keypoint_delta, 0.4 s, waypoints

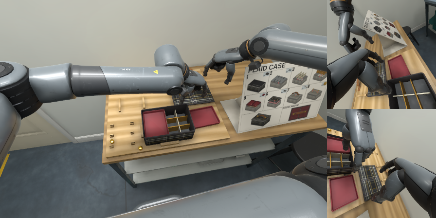R 215 437 467, -2 100 1, -81 -2 59, 49, tips 17 2 123, 28 90 125, 6 44 75, -13 40 67. L 113 472 389, 0 100 0, -89 0 -45, 54, tips 17 1 123, 28 -94 125, 6 -44 75, -13 -40 67. Base. Head -13 55. Camera 649, 0 82 57, 100 0 0

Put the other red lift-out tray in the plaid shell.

R500500500496499503504499497t500500500m500500500r500500500 L577582503500500512498499494t500500500i500500500m500500500r500500500 B500500500 E500500
